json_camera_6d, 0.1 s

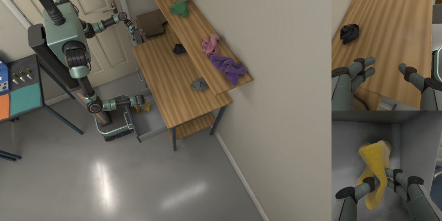R -211 -65 1633, -9 5 99, -36 -93 2, 4, tips 0 -19 144, 12 2 146, -12 3 146. L -215 -632 1693, 60 65 47, -77 63 12, 44, tips 0 31 145, 12 -30 147, -12 -30 146. Base. Camera 2148, -6 -44 -90
{"right": {"position": [-0.211, -0.065, 1.633], "rotation": [-0.928, 0.358, -0.098, -0.361, -0.932, 0.018], "gripper": 0.004, "thumb": [0.000, -0.019, 0.144], "index": [0.012, 0.002, 0.146], "middle": [-0.012, 0.003, 0.146]}, "left": {"position": [-0.215, -0.632, 1.693], "rotation": [0.218, 0.433, -0.875, -0.769, 0.629, 0.119], "gripper": 0.044, "thumb": [0.000, 0.031, 0.145], "index": [0.012, -0.030, 0.147], "middle": [-0.012, -0.030, 0.146]}, "base": [0.000, 0.000, 0.000]}

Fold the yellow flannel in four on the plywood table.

{"right": {"position": [-0.207, -0.053, 1.637], "rotation": [-0.931, 0.354, -0.087, -0.352, -0.935, -0.034], "gripper": 0.000, "thumb": [0.000, 0.000, 0.136], "index": [0.012, -0.013, 0.137], "middle": [-0.012, -0.014, 0.137]}, "left": {"position": [-0.215, -0.632, 1.693], "rotation": [0.218, 0.433, -0.875, -0.769, 0.629, 0.119], "gripper": 0.044, "thumb": [0.000, 0.031, 0.145], "index": [0.012, -0.030, 0.147], "middle": [-0.012, -0.031, 0.146]}, "base": [0.000, 0.000, 0.000]}
